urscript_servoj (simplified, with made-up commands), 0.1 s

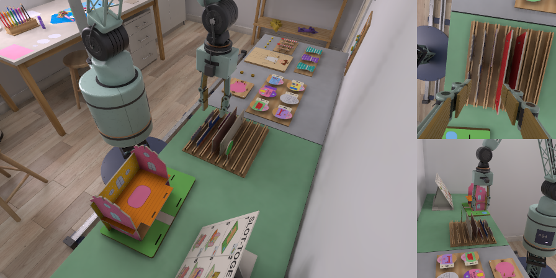R joints 61 21 131 -4 29 -88, 277 -471 181, -3 0 -100, 51 -86 -1, 66. Torso joints 72. Base. Camera -133 -1080 790, 37 57 -73, 85 -52 2
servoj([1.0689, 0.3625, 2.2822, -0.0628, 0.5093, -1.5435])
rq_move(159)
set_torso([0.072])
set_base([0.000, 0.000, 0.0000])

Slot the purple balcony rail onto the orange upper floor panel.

servoj([0.9758, 0.3898, 2.2846, 0.0032, 0.4665, -1.5046])
rq_move(207)
set_base([0.000, 0.000, -0.0003])
